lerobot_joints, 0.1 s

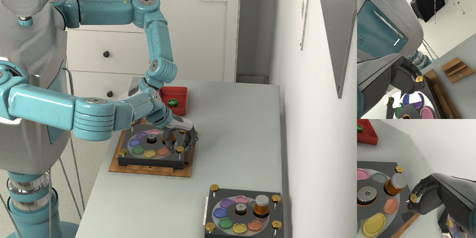R joints 105 27 -115 107 52 -48 70, 518 -49 60, -1 -1 -100, 87 49 -1, 27, tips 15 25 124, 23 68 125, 6 68 125. L joints 97 23 -105 98 123 -81 -104, 351 78 60, 0 0 -100, 99 13 0, 16, tips 17 -32 124, 23 -62 125, 7 -63 125. Torso joints 269. Base. Camera 690 -1465 1150, -10 82 -57, 99 12 -1
{"right_j1.pos": 105.2, "right_j2.pos": 27.2, "right_j3.pos": -115.1, "right_j4.pos": 106.8, "right_j5.pos": 51.6, "right_j6.pos": -48.5, "right_j7.pos": 70.0, "right_grip.pos": 29, "right_thumb_x.pos": 15.2, "right_thumb_y.pos": 25.2, "right_thumb_z.pos": 124.2, "right_index_x.pos": 23.4, "right_index_y.pos": 67.7, "right_index_z.pos": 124.9, "right_middle_x.pos": 6.3, "right_middle_y.pos": 67.7, "right_middle_z.pos": 125.1, "left_j1.pos": 96.8, "left_j2.pos": 22.7, "left_j3.pos": -104.6, "left_j4.pos": 98.5, "left_j5.pos": 122.5, "left_j6.pos": -81.5, "left_j7.pos": -103.5, "left_grip.pos": 16, "left_thumb_x.pos": 16.9, "left_thumb_y.pos": -31.7, "left_thumb_z.pos": 123.6, "left_index_x.pos": 23.4, "left_index_y.pos": -62.2, "left_index_z.pos": 124.7, "left_middle_x.pos": 6.5, "left_middle_y.pos": -62.8, "left_middle_z.pos": 124.8, "t1.pos": 269.3, "forward.pos": 0.0, "left.pos": 0.0, "turn_left.pos": 0.0}

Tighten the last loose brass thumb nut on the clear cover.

{"right_j1.pos": 108.5, "right_j2.pos": 28.2, "right_j3.pos": -119.9, "right_j4.pos": 102.1, "right_j5.pos": 67.1, "right_j6.pos": -32.5, "right_j7.pos": 42.4, "right_grip.pos": 29, "right_thumb_x.pos": 15.4, "right_thumb_y.pos": 25.3, "right_thumb_z.pos": 124.2, "right_index_x.pos": 23.3, "right_index_y.pos": 67.5, "right_index_z.pos": 124.8, "right_middle_x.pos": 6.3, "right_middle_y.pos": 68.7, "right_middle_z.pos": 125.1, "left_j1.pos": 97.4, "left_j2.pos": 16.6, "left_j3.pos": -105.2, "left_j4.pos": 96.0, "left_j5.pos": 120.4, "left_j6.pos": -90.2, "left_j7.pos": -115.8, "left_grip.pos": 1, "left_thumb_x.pos": 14.9, "left_thumb_y.pos": -44.8, "left_thumb_z.pos": 119.6, "left_index_x.pos": 22.4, "left_index_y.pos": -55.9, "left_index_z.pos": 122.7, "left_middle_x.pos": 5.6, "left_middle_y.pos": -57.5, "left_middle_z.pos": 122.3, "t1.pos": 269.7, "forward.pos": -0.1, "left.pos": 0.0, "turn_left.pos": 0.0}
